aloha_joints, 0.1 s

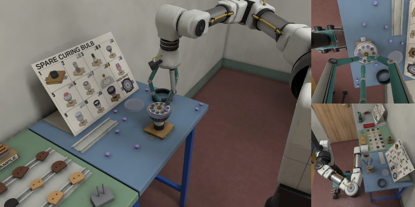R joints 104 46 -88 131 97 -92 121, 480 -113 142, 4 0 -100, 81 -59 4, 26, tips 0 -19 200, 17 10 200, -17 10 200. Torso joints 283. Base. Camera 100 528 644, 45 -69 -57, -83 -55 0
[1.807, 0.797, -1.539, 2.279, 1.688, -1.608, 2.113, 0.15, 0.000, -0.019, 0.200, 0.017, 0.010, 0.200, -0.017, 0.010, 0.200, 0.283, 0.000, 0.000, 0.000]

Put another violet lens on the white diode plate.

[1.775, 0.853, -1.571, 2.176, 1.648, -1.597, 1.742, 0.15, 0.000, -0.019, 0.200, 0.017, 0.010, 0.200, -0.017, 0.010, 0.200, 0.284, 0.000, 0.000, 0.000]
